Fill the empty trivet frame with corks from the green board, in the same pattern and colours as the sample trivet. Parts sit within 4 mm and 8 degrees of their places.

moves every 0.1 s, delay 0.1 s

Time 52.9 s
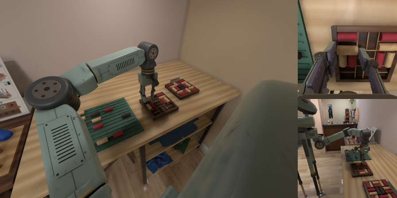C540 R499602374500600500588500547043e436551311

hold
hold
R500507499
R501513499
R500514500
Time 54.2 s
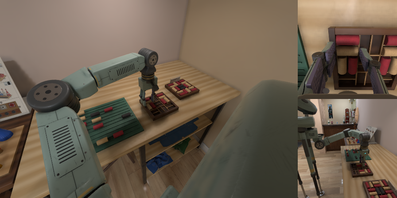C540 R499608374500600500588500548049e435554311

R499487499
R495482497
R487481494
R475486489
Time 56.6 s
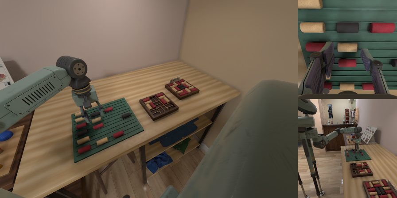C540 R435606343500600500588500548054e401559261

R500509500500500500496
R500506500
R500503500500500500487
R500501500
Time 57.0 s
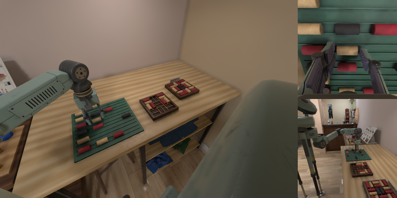C540 R435609344500600500588500548046e401560261

hold
hold
R500499500
R500494500500500500495
R501487500
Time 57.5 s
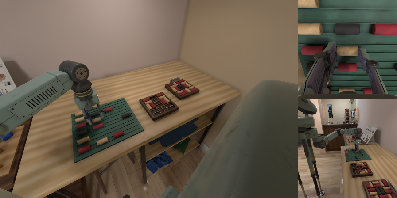C540 R435609343500600500588500548044e401560261

R507482502
R516481505
R530485509
R544490513
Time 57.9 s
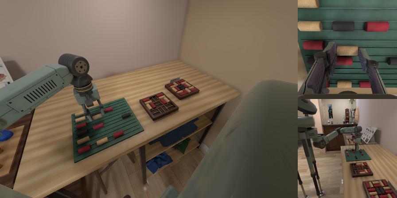C540 R439601345500600500588500548043e403555265

R556496517
R562499518
R565500519
R563500518
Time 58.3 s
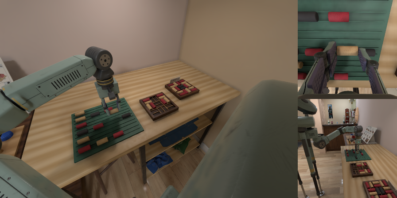C540 R463600351499600500588501548043e412551282

R565500519
R564500519
R563500519
R565500519
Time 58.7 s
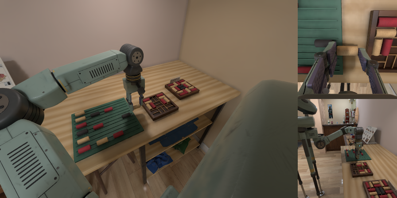C540 R491600359500600499588501548043e427549301

R564500518
R562501518
R553503516
R543506513
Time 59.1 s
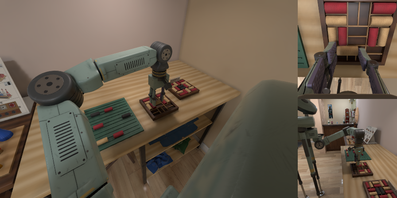C540 R518600366499600499588501548043e447548316

R530506509
R518505506
R508502503
R502501501
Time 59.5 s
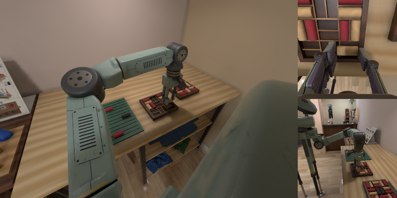C540 R529602370500600500588500548043e455549320

hold
hold
R499506500
R499512500e498502500
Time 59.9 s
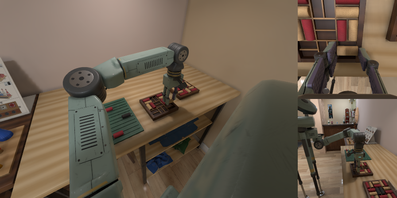C540 R530602370500600500588500548043e454550320

R499514500
R500511500
R500508500
R499505500500500500510
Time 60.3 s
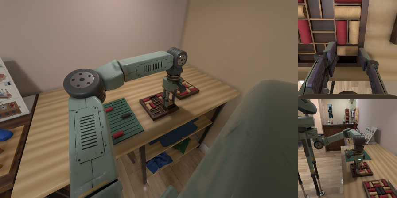C540 R529608370500600500588500548043e454551320

R499503500500500500505
R500501500
hold
R500499500500500500506
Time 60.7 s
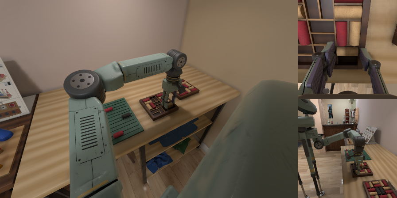C540 R529609370500600500588500548049e454552320

R500493500
R499486499
R495482495
R488482491
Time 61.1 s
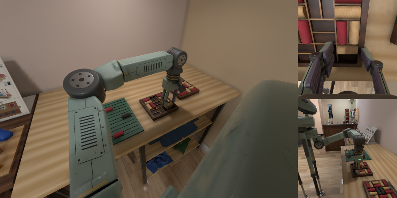C540 R529605369500600500588500548055e453549319

R476486482
R465491474
R456496467
R452499464
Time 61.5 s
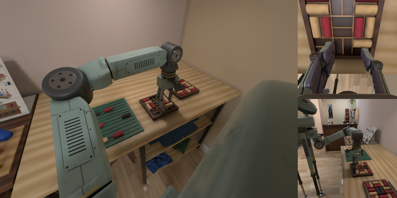C540 R517599361500600501588500548055e439546310

R450500462
R451500463
R449501462
R450501462
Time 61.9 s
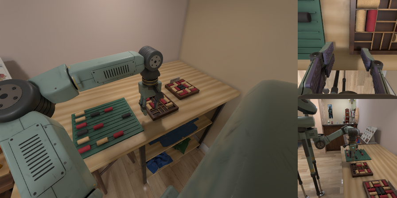C540 R496599345500600501588499548055e419548292

R450504462e465508446
R451507463
R457508467
R466508474
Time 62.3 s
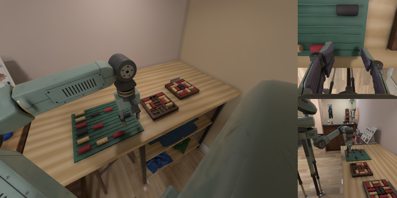C540 R475601330500600501588499548055e405552269

R475508482
R484506489
R493503495
hold
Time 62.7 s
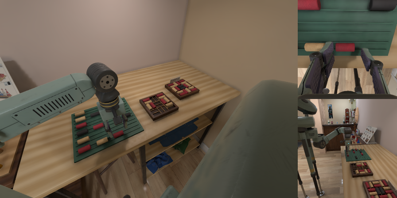C540 R466604323500600500588500548055e402556260

hold
hold
R500505500
R500510500
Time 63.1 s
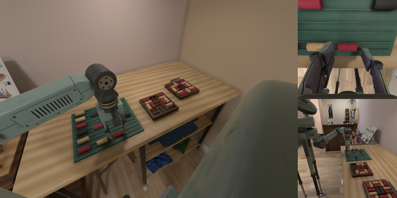C540 R466604323500600500588500548055e402556260

R500511500
R500509500500501500496
R500506500
R500503500500500500486
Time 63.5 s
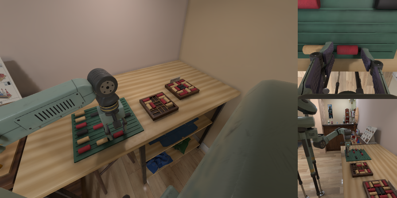C540 R466608323500600500588500547052e401558260

hold
hold
hold
hold
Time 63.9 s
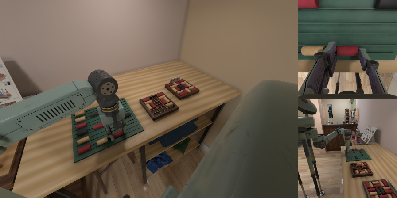C540 R466609323500600500588500547044e401558260

R500494500500500500495
R501487501
R506482504
R513481508
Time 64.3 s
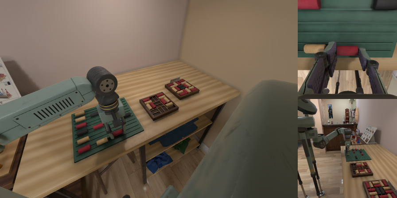C540 R467604323500600500588500547044e402556262

R525485516
R536490523
R545496529
R550498532
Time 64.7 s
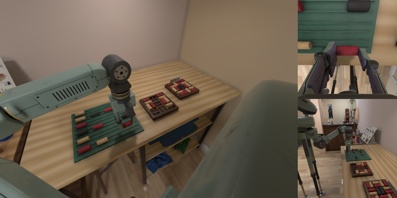C540 R481599332500600499588501547043e410549278

R552500533
R552500533e536499551
R552500534e539508552
R552501534e542507547
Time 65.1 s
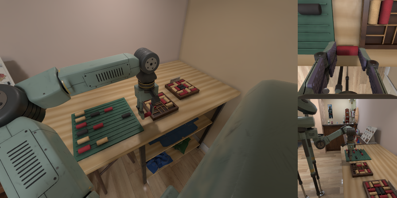C540 R503599346499600499588501547043e426548301

R553501534
R551501533
R545503529
R535506523
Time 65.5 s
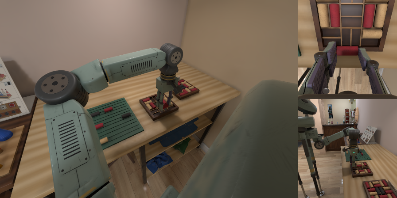C540 R525600359499600499588501547043e447549316

R524506517
R515506510
R506504505
R501501502
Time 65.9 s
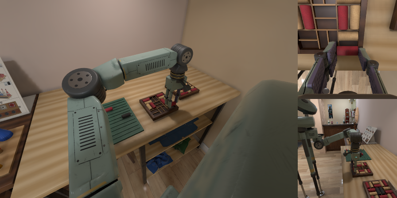C540 R532602364500600500588500547043e454550320

hold
hold
R500506500
R500512500
R500514500
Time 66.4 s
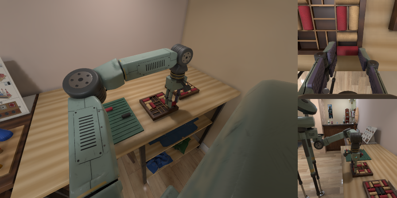C540 R532604364500600500588500547043e454551320

R500512500
R500508500
R500505500500499500510
R500503500500499500505
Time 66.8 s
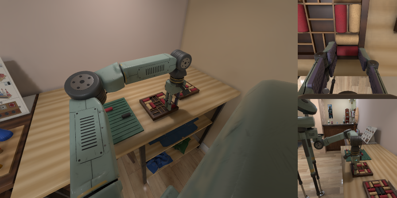C540 R532608364500600500588500547043e453553321

hold
hold
R500499500500500500506
R500493500
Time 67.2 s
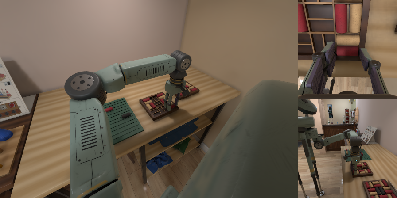C540 R532608364500600500588500548049e453553321

R499487499
R494482496
R486482492
R473486484
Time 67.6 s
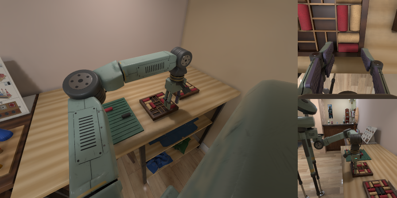C540 R530603363500600500588500548055e451550319

R462491476
R452496470
R447499467
R444501465
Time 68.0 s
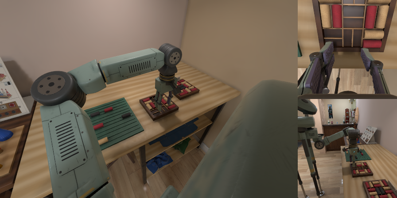C540 R513599353500600501588500548055e432549306

R445500465
R444500464
R445500465
R444501465499500500500
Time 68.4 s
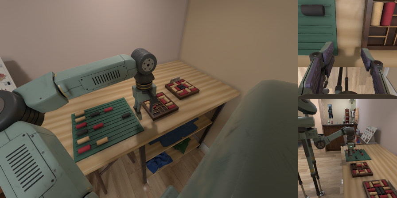C540 R490599338500600501588500548055e413552286

R444501465
R443504464e473510434
R446507466e482500431
R452508470e488503439
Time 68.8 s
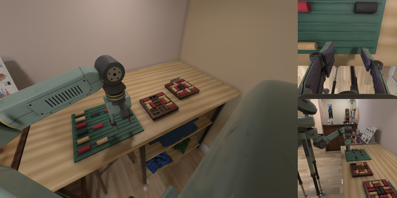C540 R466600324501600501588499548055e401557258

R461508475e492509451
R473508483e497503465
R484506490e502490476
R492503496e503488487
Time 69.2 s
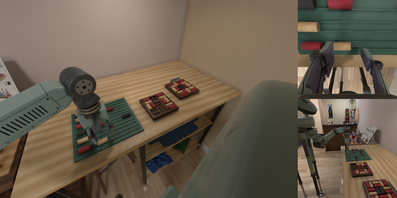C540 R451604315500600500588499548055e399557241

hold
R500500500
hold
hold
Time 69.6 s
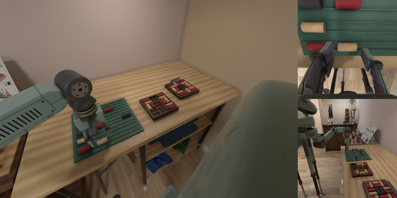C540 R450604314500600500588500548055e400556240

R500505500
R500510501500501500500
R500511500
R500508500500500500496
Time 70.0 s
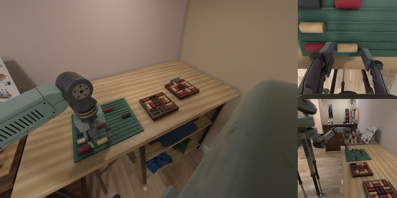C540 R450607314500600500588500547055e399558241

R500505500
R500504500
hold
hold
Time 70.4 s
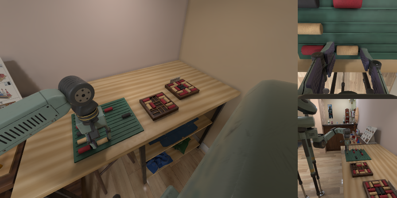C540 R450609314500600500588500548051e399558241

R500499500500500500489
hold
hold
hold
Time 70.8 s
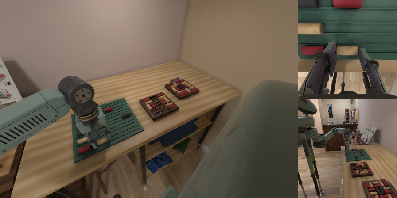C540 R450609314500600500588500548044e399558241

hold
R500494500500500500495
R501487501
R505482504
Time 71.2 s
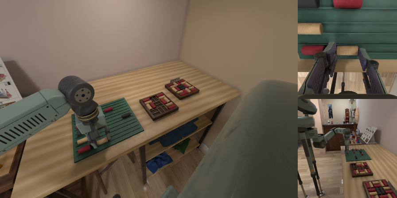C540 R450607314500600500588500548044e399557241

R511481509
R522485517
R531490524
R540495531
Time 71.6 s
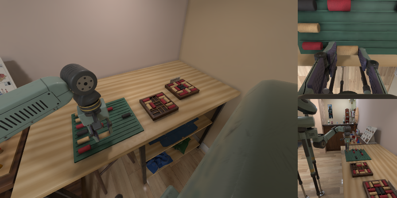C540 R457600320500600499588500548043e402551253

R543499534
R544500535501500500500e518494556
R545500535e520504559
R545500535
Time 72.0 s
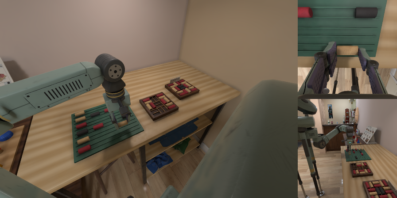C540 R476599334499600499588501548043e410548277

R546501535
R546500536
R544501534
R538503530
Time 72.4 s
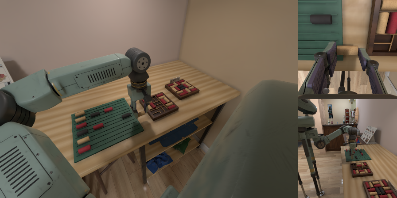C540 R495600348499600499588501548043e425546297

R532506525
R521506518
R513505511
R505503504
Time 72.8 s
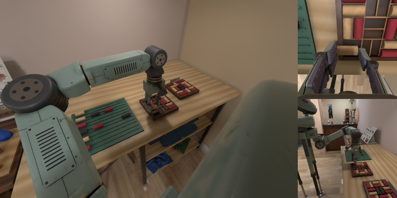C540 R507602357499600500588501548043e434547306

hold
hold
hold
R500507501
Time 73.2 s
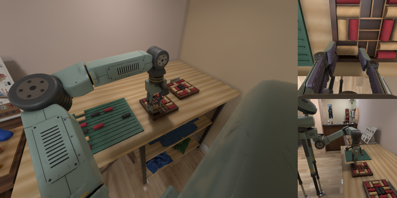C540 R508602358500600500588500548043e434547307

R500513501
R500514501
R500512500
R500509499
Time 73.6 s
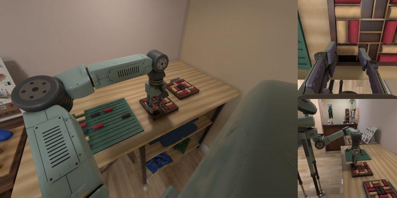C540 R508607358500600500588500548043e433550308

R500505500500500500510
R499502500500500500505
hold
R500500500
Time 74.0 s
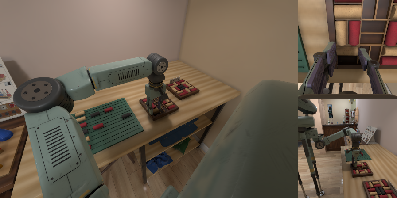C540 R508609358500600500588500547049e433550308

R500499500500500500506
R500493500
R499486500
R494482501
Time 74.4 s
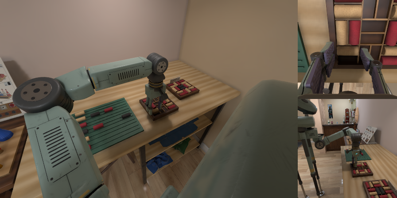C540 R508607358500600500588500547055e433549307

R485482501
R470486502
R458492502
R447497502
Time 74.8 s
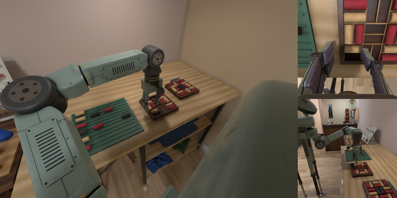C540 R499600359500600500588500547055e427548301

R441499503
R441500503
R439501503
R439503502
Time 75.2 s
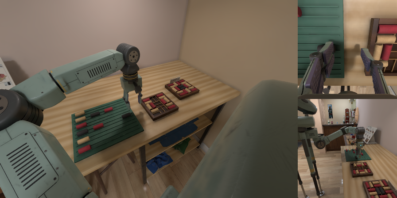C540 R475600360500600500588500547055e416551290

R440506503
R449509502
R458509502
R471507501
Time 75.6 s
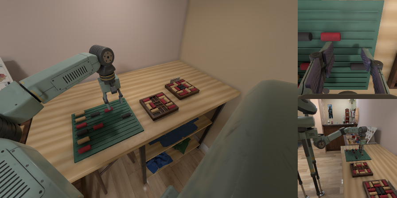C540 R451602361500600500588500547055e410556281

R483505501
R492503501
hold
hold
